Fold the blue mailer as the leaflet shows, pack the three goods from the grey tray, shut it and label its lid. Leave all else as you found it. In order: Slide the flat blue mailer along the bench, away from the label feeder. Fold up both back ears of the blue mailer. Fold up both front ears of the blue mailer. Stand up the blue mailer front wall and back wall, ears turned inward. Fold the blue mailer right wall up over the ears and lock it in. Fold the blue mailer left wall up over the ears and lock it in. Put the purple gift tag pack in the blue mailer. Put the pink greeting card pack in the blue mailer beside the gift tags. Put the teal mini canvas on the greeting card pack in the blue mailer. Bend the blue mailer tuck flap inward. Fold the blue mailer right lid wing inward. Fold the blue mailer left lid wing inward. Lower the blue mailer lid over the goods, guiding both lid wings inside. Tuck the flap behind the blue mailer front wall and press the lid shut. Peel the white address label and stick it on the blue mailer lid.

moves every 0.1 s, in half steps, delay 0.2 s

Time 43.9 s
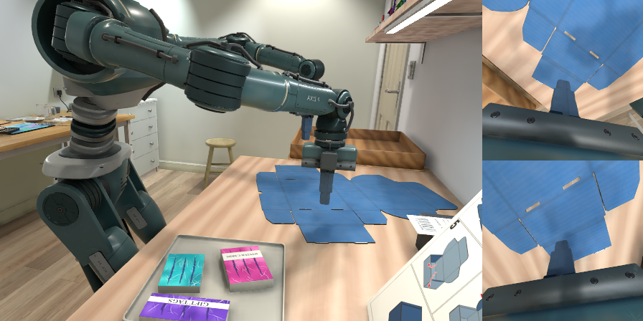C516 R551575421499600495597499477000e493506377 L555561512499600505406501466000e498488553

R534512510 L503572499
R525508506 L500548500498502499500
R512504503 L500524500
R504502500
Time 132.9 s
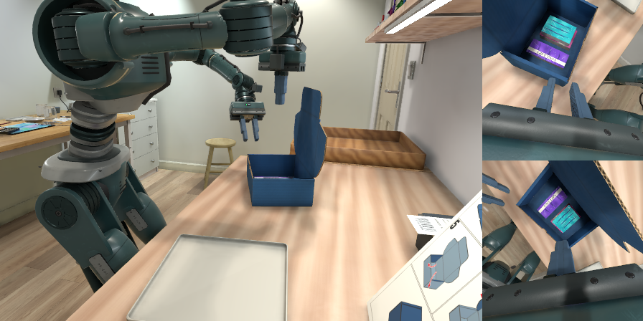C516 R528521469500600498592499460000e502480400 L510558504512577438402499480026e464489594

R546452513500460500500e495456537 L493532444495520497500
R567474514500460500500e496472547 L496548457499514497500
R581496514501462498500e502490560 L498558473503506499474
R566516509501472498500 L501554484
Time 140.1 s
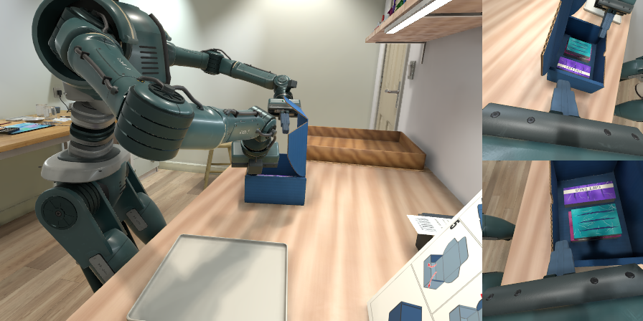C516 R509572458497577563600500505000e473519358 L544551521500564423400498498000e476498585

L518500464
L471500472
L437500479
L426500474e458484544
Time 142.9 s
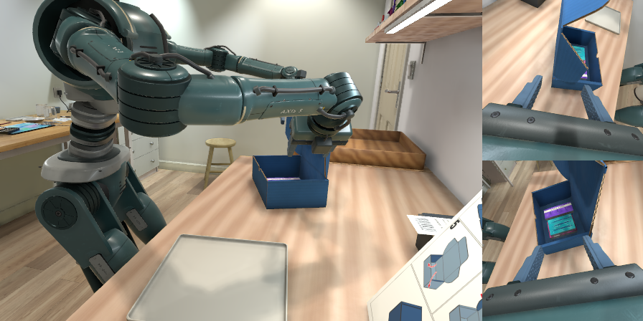C516 R543546432495565576600502506068e478510359 L546543515500564423400498498068e477494584

hold
hold
R500502500
R506502499500498500500 L501500498500498500500
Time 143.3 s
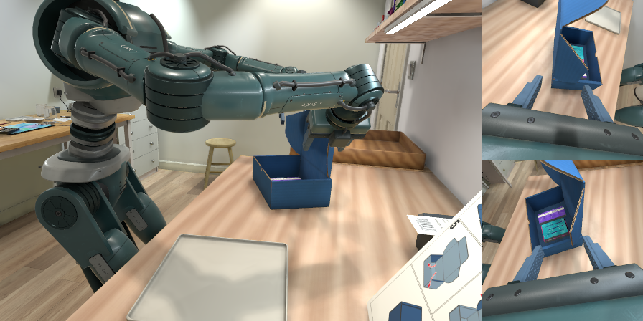C516 R547545432495566575600502505068e480510361 L546543515500564423400498498068e477494584

R527502491500486500500 L504500498500486500500
R552500486501476498500 L507500497500474500500
R570498495501480498500 L509500496500478500500
R575498509 L509498496
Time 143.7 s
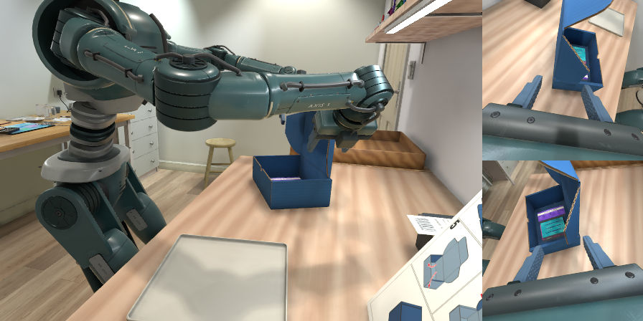C516 R553545430488565575599501514068e486509368 L546543515508564423401498489068e475494586

R552498523 L509496489
R523498531 L508496479
R491498537e494502491 L499498464
R467498545e482508465 L491498454
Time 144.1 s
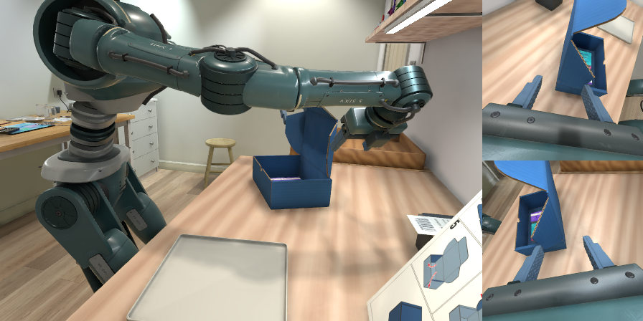C516 R563544435485565574598501518068e496506383 L548543512511564424401498485068e476494586

R460500553 L491500451
R469500556500500500460 L495500452500500500460
R481500552500500500460 L498500454500500500460
R484500544500500500460 L499500457500500500460
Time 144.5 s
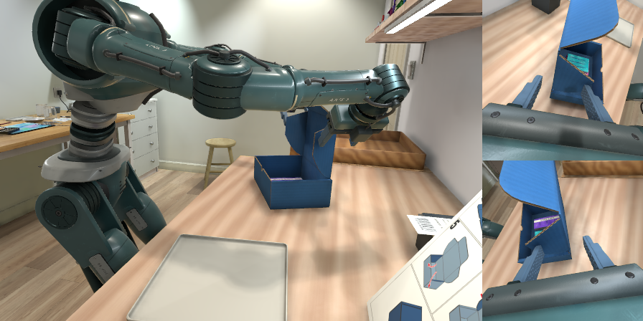C516 R556544445486566574598501518065e493508378 L547543503511564424401498485063e478493583

R485500531496500500460e499506502 L497500467504500500462e514484485
R489500517491500499500e501492498 L494500480509500501500
R499500509488500497500 L501498491514500500500
R507500504487500494500 L507498497515500498500
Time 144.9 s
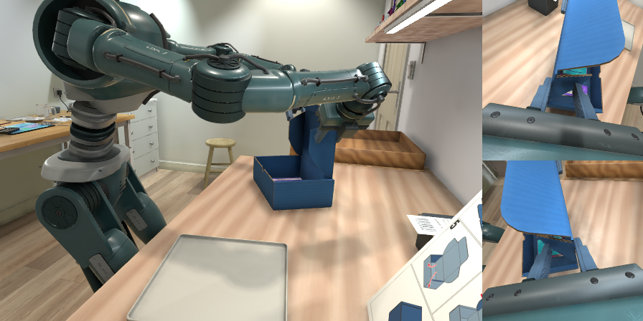C516 R554544451486568572598501518030e493509378 L546543496510567426401498485028e481491580

R507500504492500490500 L507498500511500493500
R503500502497500486497 L504500500508500488500
R491504499501500477500 L492502497507500478500
R479506496503500466500 L481506497507500467497
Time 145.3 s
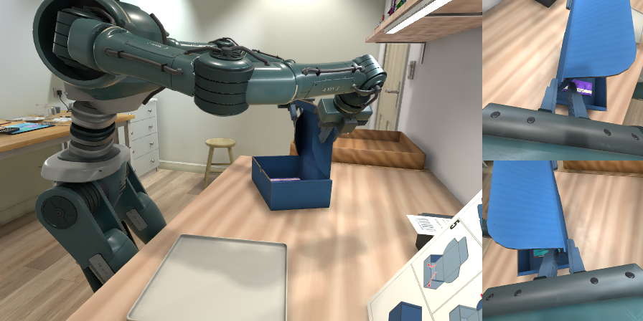C516 R554544452491573567598496518014e493507377 L547543496513572432401504485017e483487579

R470510495506500461500 L470508495506500461508
R468512494506500461500 L469512497506500461500e473468523
R474512496504500467500 L474512496504500467500e483464513
R485508498503500481500 L485508498503500481490e492480505
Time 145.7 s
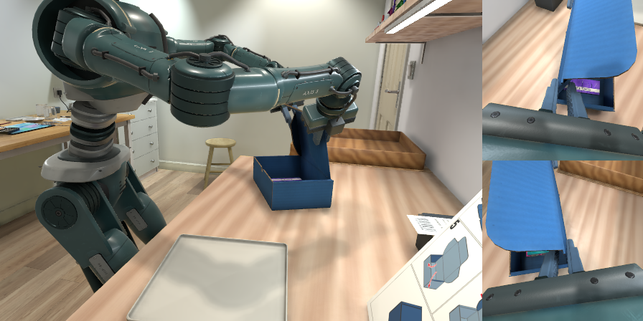C516 R549546451510571570594470518014e484510365 L542544495532570436406530486016e477483584

hold
L500502500500500500503
hold
R500500500 L500500500500500500500
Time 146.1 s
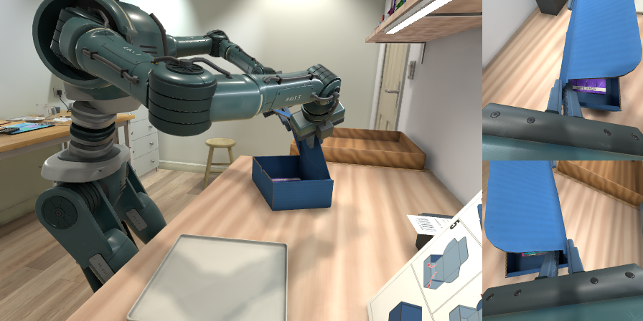C516 R547546451515569571591462517014e481511362 L541545495538567437409539486005e476480584

hold
hold
hold
hold
R494506498501500491500 L497504498501500491500
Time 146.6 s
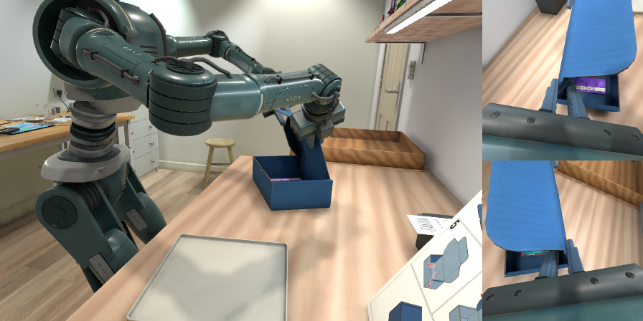C516 R547546451515569571591462517014e481511362 L540545495538567437409538486016e476480584

R488510497504500483500 L490508496502500482500e494498506
R486514496503502481500 L484510495503498481500e489524514
R486514496504502479500 L484512495501498479500
R483518496505502473500 L483516494503500473500
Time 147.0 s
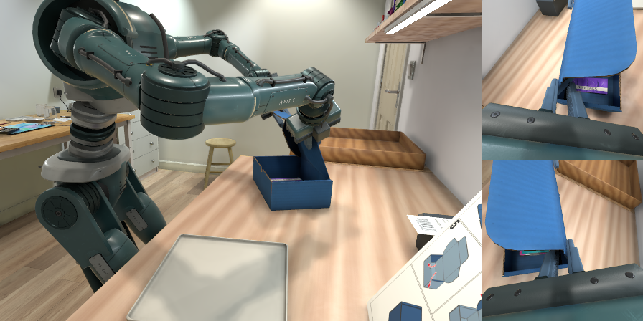C516 R545547450522566572587453517014e477513359 L539546494545564438413547486016e475482585

R479522496506500468500e474510486 L480520494504500467500e468594525
R476524497506500464500e455514474 L479522496505500463500
R477524499506500461500 L481522497505498463500
R478526498506500461500 L482524498505498463500
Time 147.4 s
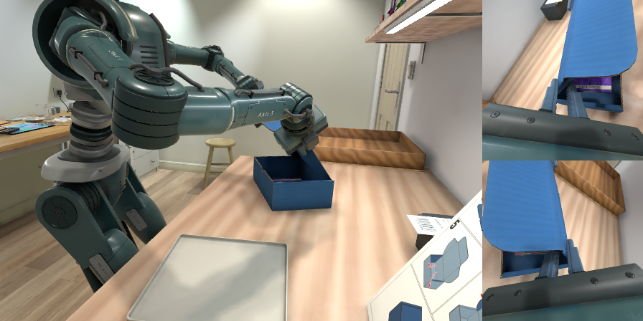C516 R541551449535557575575435514014e469515353 L534550493558555440425565488016e469499590

R482524498505500465500 L485522498506500464540
R488516500504500479500 L491512499503500476540
R496508500 L496502502501500491540
L495500511501500498540
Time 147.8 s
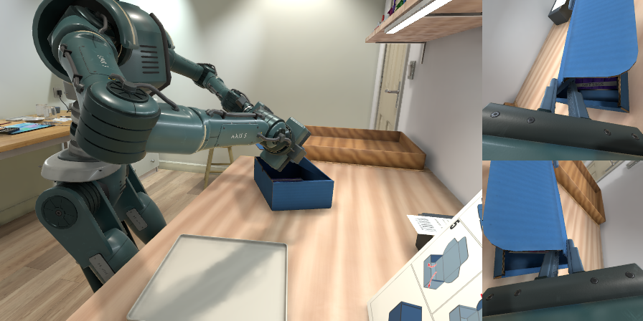C516 R538555449547544577558419511014e462518350 L531554493570543442442581490027e463512591

R500502500 L487504525500500500540
L473502542500500500534
L462494552499500502500
L464480534497500512500
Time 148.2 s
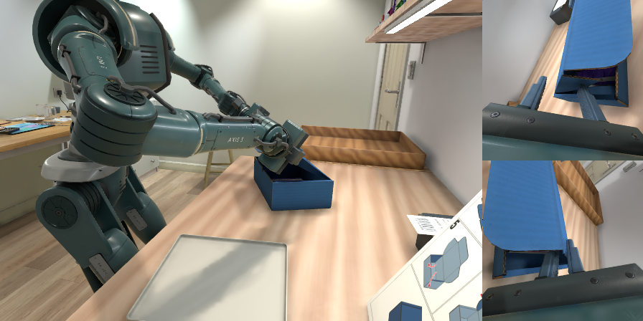C516 R537556449547544577558419511014e462518350 L528554498570542442443581490063e457511594

L470470507494498525500
L475464491491496532500
L473462490492496535500
L473460490491496537500
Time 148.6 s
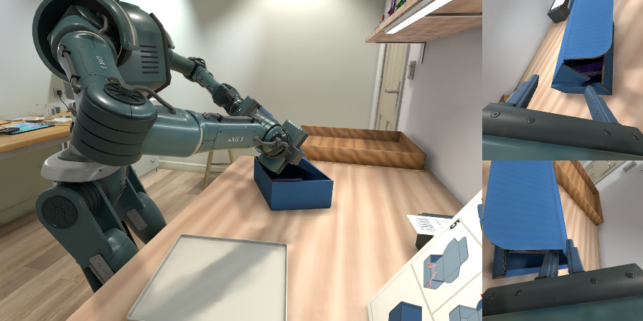C516 R537556449547544577558419511014e462518350 L521549501564550441432572486079e453502598

L473462490491496537500
L475464491491496532500
L477470492492498528500
L484482495
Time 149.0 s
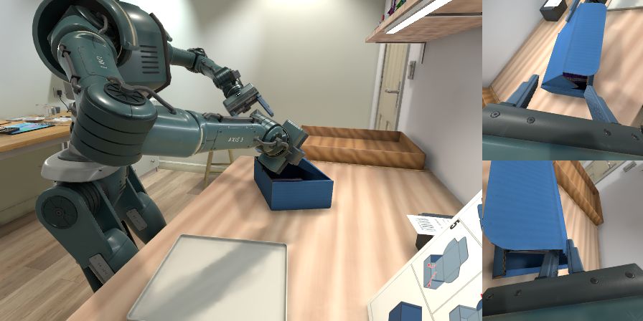C516 R537556449547544577558419511014e462518350 L515540500552560439417551479079e454494599

L495494497498500506500
hold
hold
L506500483501500503500e526492488
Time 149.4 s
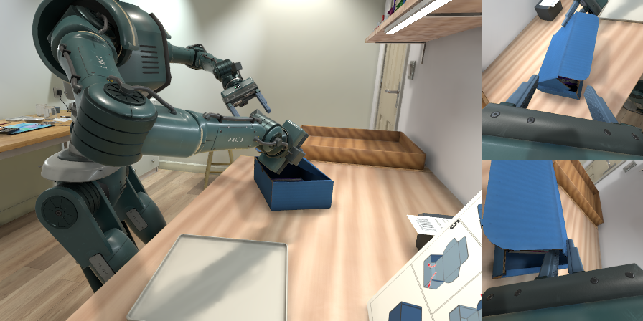C516 R537556449547544577558419511014e462518350 L513538499548563438413544478079e454492599

L510500461504498505500
L516502434509494508500
L518504412510488511500
L520506401511486512500
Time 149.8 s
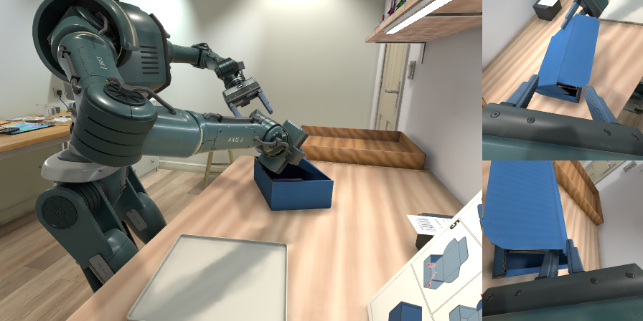C516 R537556449547544577558419511014e462518350 L515538491547566441412542478079e465492594

L517506402514484511500
L516508404514484511500e598490380
L516510401515484510500
L514518403515488507500
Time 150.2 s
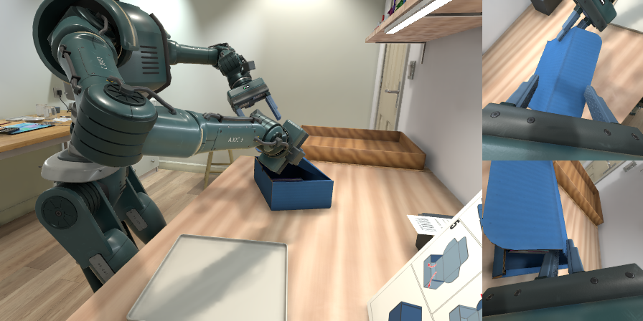C516 R538556449547544577558419511014e462518350 L519539471546575453412537471079e488492571

L514524407513492506500
L522540436508496503500
L530550464
L537548490
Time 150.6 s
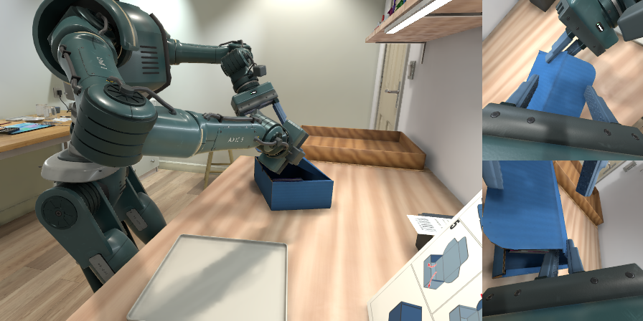C516 R538556449547544577558419511014e462518350 L523545453546581463412536468079e499493548

L541536502
L545524507e499506502
R499500502501500498500 L545514507
R494504501501498491500 L531512503
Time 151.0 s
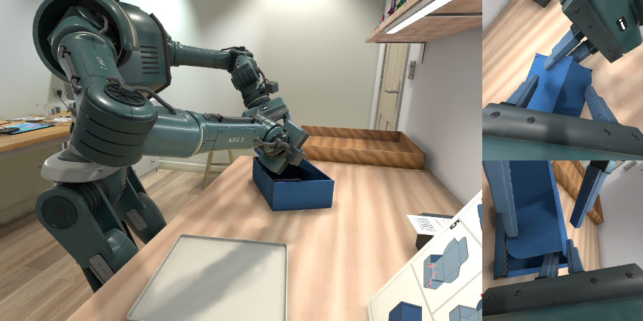C516 R538556448547544576558419511014e462518350 L531553452546581463412535469080e499497546

R490512501504498483500 L513514501
R486520500503498476500 L501518498
R486526500504500472500e489504498 L498520499
R487526501504500474500e511478498 L497518498
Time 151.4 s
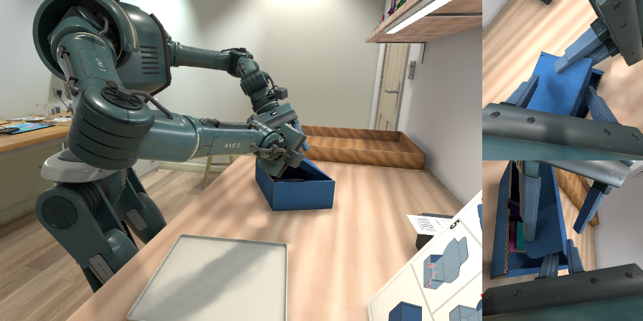C516 R537558448551537578549413510015e460520350 L535557452545581463412535469080e499499546

R491524499503500476500e520472498 L498514499
R491520499502500482500e514484500 L488510500497498508500
Re504496500 L469504500496498521500
R496504500499498497509 L464496501497500531500
